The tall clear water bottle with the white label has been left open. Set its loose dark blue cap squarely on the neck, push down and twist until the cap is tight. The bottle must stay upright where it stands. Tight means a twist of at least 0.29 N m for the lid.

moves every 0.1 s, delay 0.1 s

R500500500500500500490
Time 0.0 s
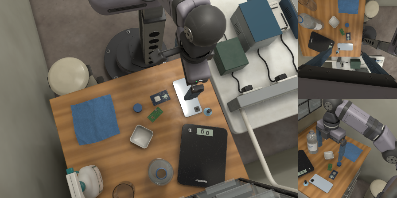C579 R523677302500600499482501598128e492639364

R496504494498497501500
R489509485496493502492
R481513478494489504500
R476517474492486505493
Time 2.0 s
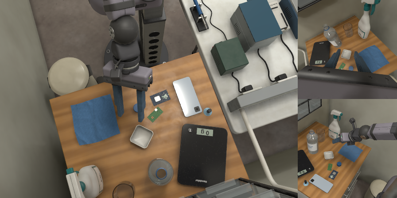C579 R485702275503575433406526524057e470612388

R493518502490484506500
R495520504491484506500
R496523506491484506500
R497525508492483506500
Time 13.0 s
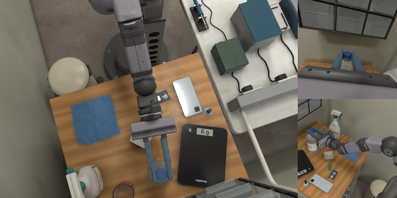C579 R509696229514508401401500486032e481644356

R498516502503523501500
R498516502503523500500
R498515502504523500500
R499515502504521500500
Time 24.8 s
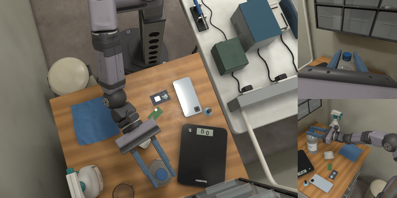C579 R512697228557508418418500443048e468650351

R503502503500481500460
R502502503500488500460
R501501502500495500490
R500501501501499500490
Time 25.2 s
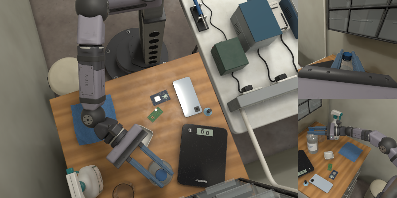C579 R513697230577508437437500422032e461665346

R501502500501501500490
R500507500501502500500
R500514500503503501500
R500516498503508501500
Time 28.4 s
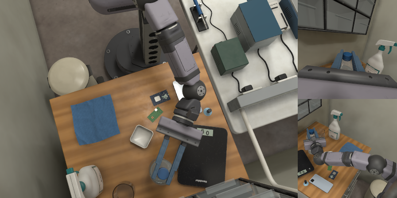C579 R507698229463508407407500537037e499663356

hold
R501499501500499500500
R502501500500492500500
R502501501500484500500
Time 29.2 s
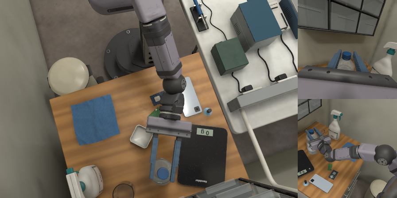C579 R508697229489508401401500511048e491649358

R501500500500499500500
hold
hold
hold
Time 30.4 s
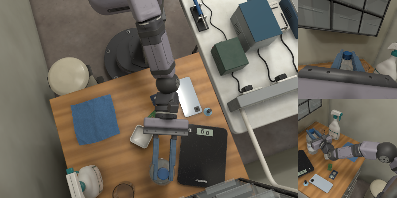C579 R509697229494509401400500506033e489647358

R501527499505500501500
R501534499506500501500
R501541499508500501500
R501543499
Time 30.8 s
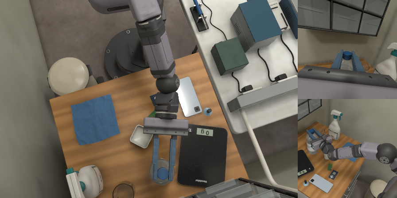C579 R509697229494508401400500506033e490649357

R501544499
hold
R501544499509500501500
hold
R501505494501500500500
hold
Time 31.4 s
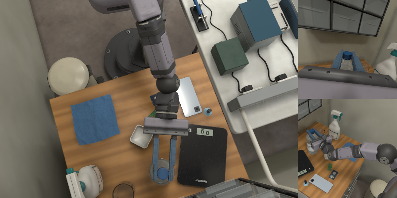C579 R509697229493508401400500507033e490649357

hold
hold
hold
R500514500503500500500
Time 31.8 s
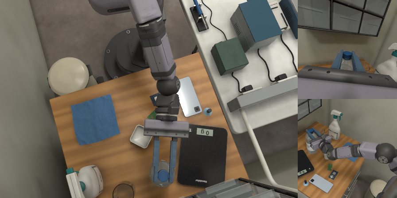C579 R509697228493508401400500507033e490649357

R500523501505500501500
R500532502507500501500
R500539502508501501500
R500541502
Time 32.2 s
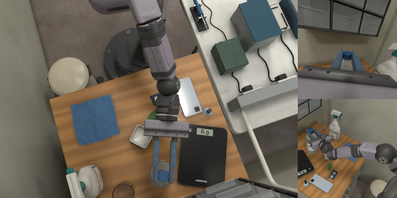C579 R509697228493508401400500507033e490650356

hold
hold
R500541501509502501500
R500541501509505501500
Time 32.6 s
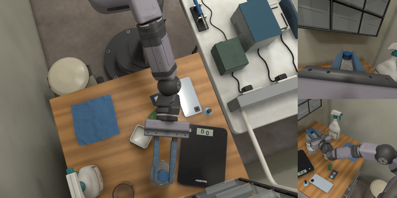C579 R509697228492508401400500508033e490650356

R499541501509507501500
R499541501509509501500
R499541500508509500500
R499542501509509500500
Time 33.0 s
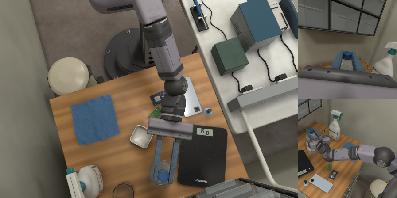C579 R509697228483508402402500517033e493654356

hold
hold
hold
R500524500505500500500
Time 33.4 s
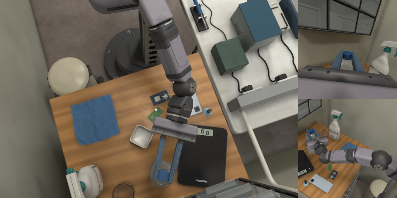C579 R508697228475508403403500525033e496657356

R501510499502500500531
R501506500502500500500
R500497499
hold
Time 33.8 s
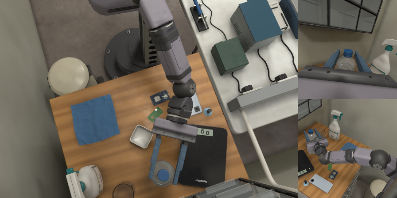C579 R509700228475509403403500525064e496656357

R499500502
R501501507500499500500
R503501517
R504499530500497500500
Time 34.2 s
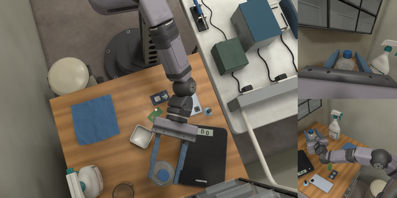C579 R509699229476509403403500524064e496654357

R504499538500495500500
R501500541500494500500
R498501533500494500500
R498501517
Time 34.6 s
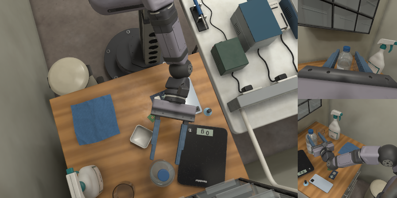C579 R510698244483509402402500518064e495641364

hold
R500501499501500500500
hold
hold
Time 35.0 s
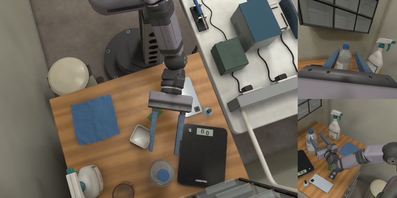C579 R510698248486509401401500514064e493638366

hold
hold
hold
hold
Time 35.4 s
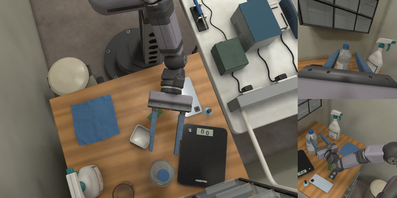C579 R510698248486510401401500514064e493637366

hold
hold
hold
hold
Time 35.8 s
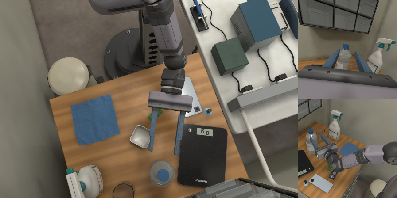C579 R510698248486510401401500514064e493638366

hold
hold
hold
hold
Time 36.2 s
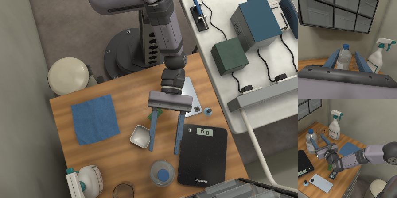C579 R510698248486510401401500514064e493638366

done
